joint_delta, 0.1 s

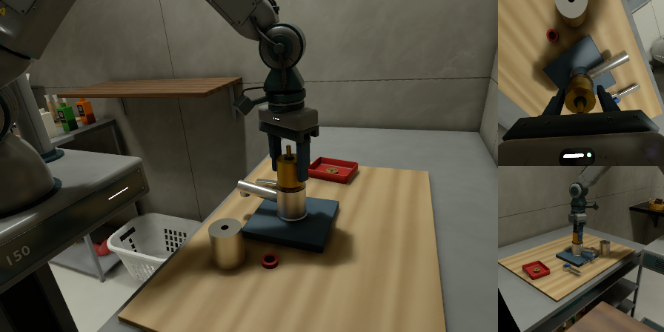R joints -53 39 -27 104 25 43 130, 486 275 132, 0 0 -100, -89 46 0, 61. Torso joints 584. Base. Camera 681 -249 392, -43 81 -40, 90 43 -10

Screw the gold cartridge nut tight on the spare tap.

R533491543499461492360500 B500500500
